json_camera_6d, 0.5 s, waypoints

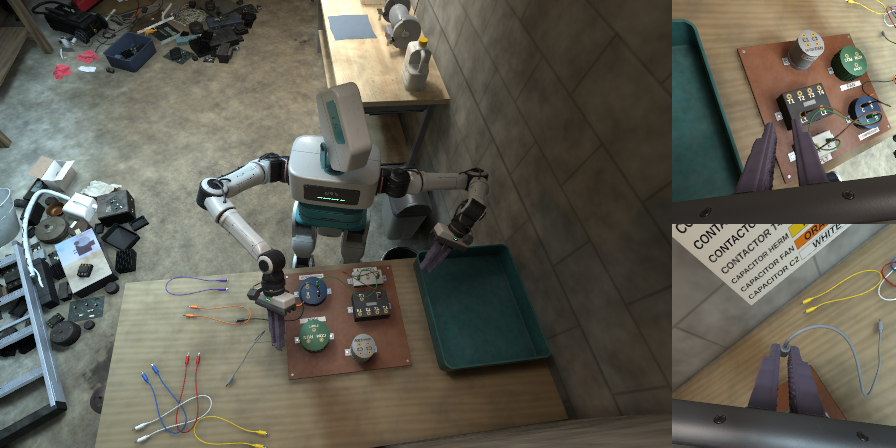R -175 358 1082, 3 97 25, -78 -14 61, 11. L 320 151 1261, -46 75 47, -89 -33 -33, 20. Base. Camera 1411, 6 -51 -86
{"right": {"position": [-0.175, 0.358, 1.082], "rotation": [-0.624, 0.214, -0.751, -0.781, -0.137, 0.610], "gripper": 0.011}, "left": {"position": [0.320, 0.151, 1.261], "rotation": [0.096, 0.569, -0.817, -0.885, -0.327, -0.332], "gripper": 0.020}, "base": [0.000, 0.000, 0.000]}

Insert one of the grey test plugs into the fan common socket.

{"right": {"position": [-0.106, 0.371, 1.183], "rotation": [-0.082, 0.344, -0.935, -0.991, 0.073, 0.114], "gripper": 0.000}, "left": {"position": [0.320, 0.151, 1.261], "rotation": [0.096, 0.569, -0.817, -0.885, -0.327, -0.332], "gripper": 0.020}, "base": [0.000, 0.000, 0.000]}
